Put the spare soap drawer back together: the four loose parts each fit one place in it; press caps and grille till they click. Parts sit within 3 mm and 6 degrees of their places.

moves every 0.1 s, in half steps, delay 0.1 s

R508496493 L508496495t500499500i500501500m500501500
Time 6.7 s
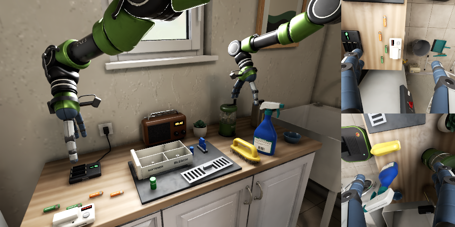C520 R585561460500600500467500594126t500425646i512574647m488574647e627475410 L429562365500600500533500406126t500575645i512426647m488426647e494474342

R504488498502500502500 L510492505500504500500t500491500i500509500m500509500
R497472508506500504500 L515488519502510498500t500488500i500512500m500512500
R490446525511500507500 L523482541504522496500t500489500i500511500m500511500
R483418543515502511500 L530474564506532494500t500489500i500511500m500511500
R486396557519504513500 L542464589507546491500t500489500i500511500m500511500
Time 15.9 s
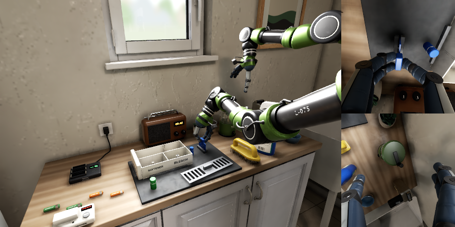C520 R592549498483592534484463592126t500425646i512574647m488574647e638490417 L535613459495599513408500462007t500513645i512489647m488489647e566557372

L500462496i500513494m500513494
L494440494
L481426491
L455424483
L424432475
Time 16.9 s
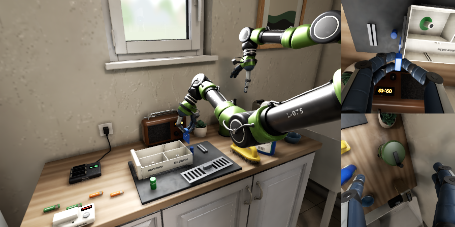C520 R591549498483592534484463592126t500425646i512574647m488574647e638490417 L509596451496599513408501462007t500512645i512489646m488489646e553557369

L379498460
L402498466
L426498475
L459496485
L481496491
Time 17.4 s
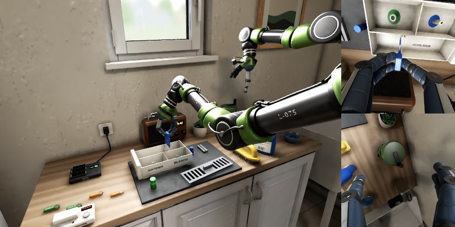C520 R591549498483592534484463592126t500425646i512574647m488574647e638489417 L490596445495599512407500462007t500512645i512489646m488489646e545556367

hold
hold
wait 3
L504498500
hold
hold
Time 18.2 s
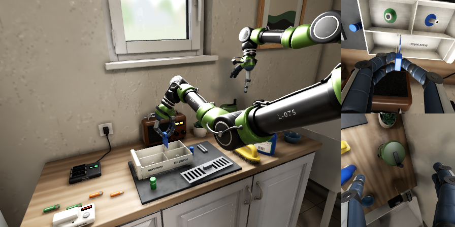C520 R591549498483592534484463592126t500425646i512574647m488574647e638489417 L488596445495599513408500462007t500512645i512489646m488489646e544556367

hold
hold
L502508498500500496500
L502518496499500492500
L502526496499500492500
L502528498
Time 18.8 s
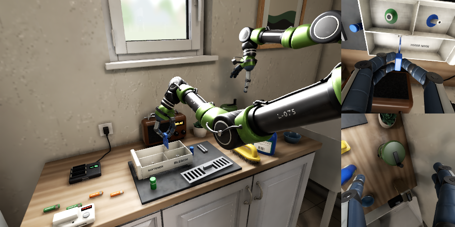C520 R591549498483592534484463592126t500425646i512574647m488574647e638489417 L489598445498599512408503462007t500512645i512489646m488489646e543555367

L502532498
L504534498
L504542496
L504548498
L502550498
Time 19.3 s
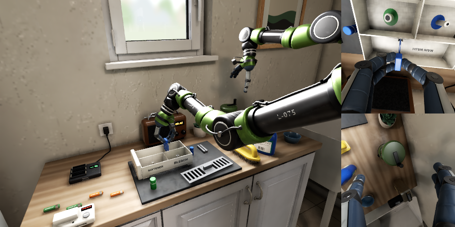C520 R591549498483592534484463592126t500425646i512574647m488574647e638489417 L489605445499599512408503462007t500512645i512489646m488489646e543556366

L502544498
L502530496
hold
hold
hold
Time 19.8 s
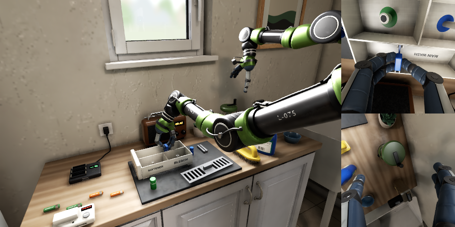C520 R591549498483592534484463592126t500425646i512574647m488574647e638489417 L489612445499599512408503462007t500512644i512489646m488489646e543557366

L502498498t500489496i500510496m500510496
L502496498t500496499i500504499m500504499
Lt500501500i500499500m500499500
L502494498t500502500i500498500m500498500
L502478498500504500500t500503500i500497500m500497500
L506462498500510500500t500504500i500496500m500496500
L516448499500522502500t500507500i500493500m500492500
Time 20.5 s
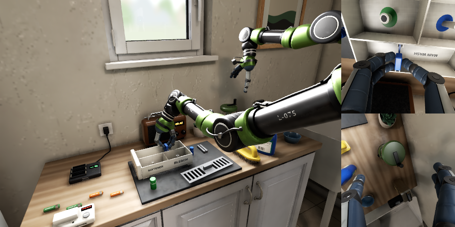C520 R591549498483592534484463592126t500425646i512574647m488574647e638490417 L489611445499599512407503463013t500516645i512486647m488486647e543557366

L530446500498536502500t500505500
L552458505496554504500
L571474507494568506500m500498500
L585488510492580507500t500501501i500499500
L593494512492590507500
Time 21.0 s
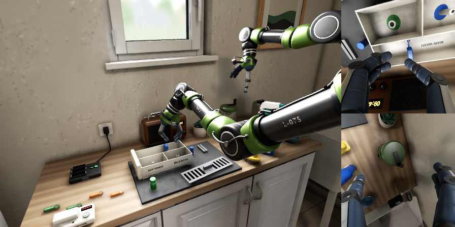C520 R591549498483592534484463592126t500425646i512574647m488574647e638489417 L497603446500599510400501495025t500521645i512480647m488479647e547562363

L595496512490592507500t500501500
L595500512490590505500
L583510509490580505500
L569522508492566503500
L544536503494548502500
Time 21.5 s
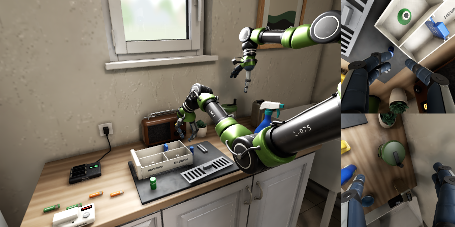C520 R592549498483592534484463592126t500425646i512574647m488574647e638490417 L515603448500600503415499553026t500522645i512479647m488479647e556570358

L526542502496534500500
L512532499498520500500
hold
hold
hold
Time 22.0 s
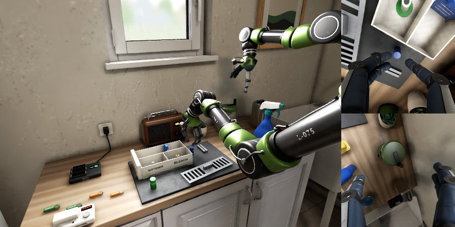C520 R591549498483592534484463592126t500425646i512574647m488574647e638490417 L520610449500600500428500569026t500522645i512479647m488479647e558573356

hold
L500508498
L500520498
L500532498
L502538498
L502538498
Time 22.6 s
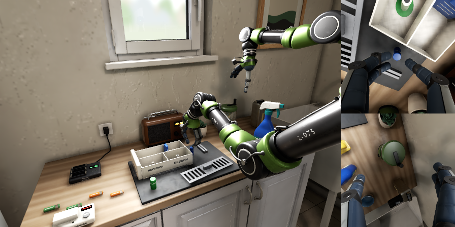C520 R591549498483592534484463592126t500425646i512574647m488574647e638490417 L520612449500600500428500569026t500522645i512479647m488479647e558573355

L502532498
L502520498500500500500
hold
hold
hold
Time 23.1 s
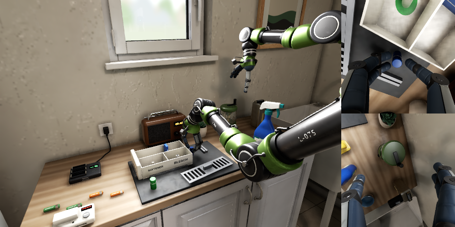C520 R591549498483592534484463592126t500425646i512574647m488574647e638490417 L520619449500600500428500569026t500522645i512479647m488479647e558574354

hold
Lt500495500i500506500m500505500
hold
Li500506500m500506500
Lt500495500i500506500m500506500
Lt500495500i500506500m500506500
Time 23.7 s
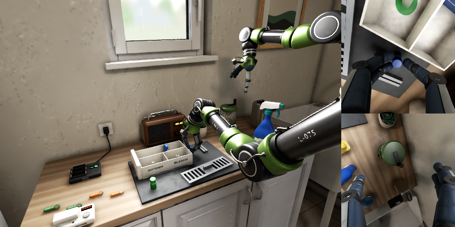C520 R591549498483592534484463592126t500425646i512574647m488574647e638490417 L520619449500600500428500569015t500517645i512486647m488485647e558574354

Li500506500m500506500
Lt500499500i500502499m500501499
Lt500488495i500510496m500509496
Lt500477488i500518491m500517492
Lt500470482i500524487m500524488
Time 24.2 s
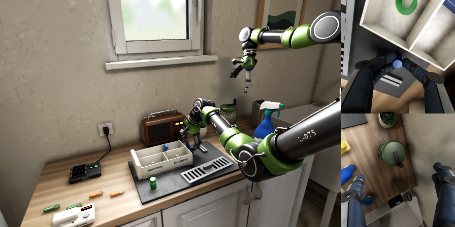C520 R591549498483592534484463592126t500425646i512574647m488574647e638490417 L520619449500600500428500569008t500513645i512489647m488488646e558574354

L500488498500498500500
L500470498500496500500t500474485i500524488m500525488
L500444498500488500500t500480490i500520490m500521490
L500418498500480500500t500483493i500517492m500518492
L491410491500470500500t500483492
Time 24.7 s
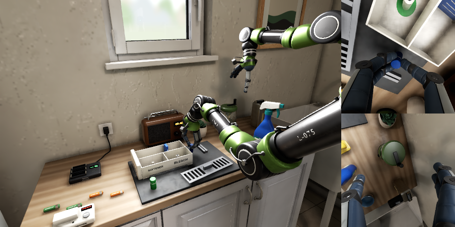C520 R591549498483592534484463592126t500425646i512574647m488574647e638490417 L520612449500600500424500565006t500512644i512489646m488488647e558572356

L477420481500462500500
L452444465500450500500
L422468449498438500500
L399486434498424500500
L385494427498414500500
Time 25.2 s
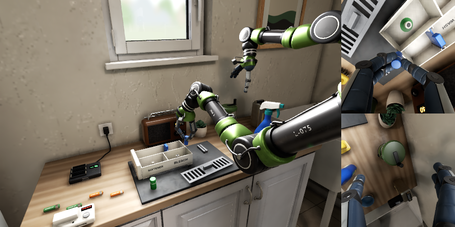C520 R592549498483592534484463592126t500425646i512574647m488574647e638490417 L511601443501600500408500539007t500512644i512490646m488488647e555570358

L379498424500410500500
L377498422500412502500
L381498422500424502500
L385498423498440502500
L401502434498456500500
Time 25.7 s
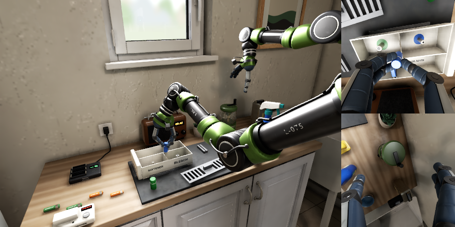C520 R591549498483592534484463592126t500425646i512574647m488574647e638490417 L486601428500600500402501480007t500512644i512490646m488488647e545566357

L427508451500468500500m500519491
L456512467500478500500
L479508481
L493502492
hold
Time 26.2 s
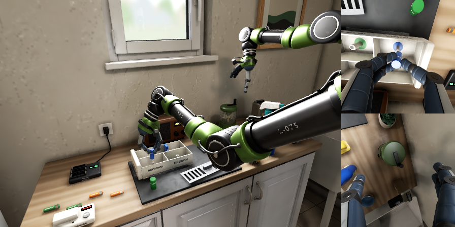C520 R591549498483592534484463592126t500425646i512574647m488574647e638490417 L474603420501600500408501462007t500512644i512490646m488488646e537564356

hold
hold
L502506498503500492500
L500514496507500484500
L500522494507500484500
L500524496505500488500
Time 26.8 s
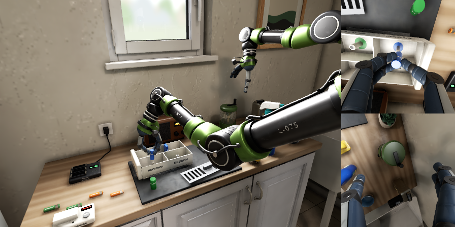C520 R591549498483592534484463592126t500425646i512574647m488574647e638490417 L474604420506600502408506462007t500512644i512490646m488488646e535563355

L502526496
L504526498
L504532498
L504538498
L502540498
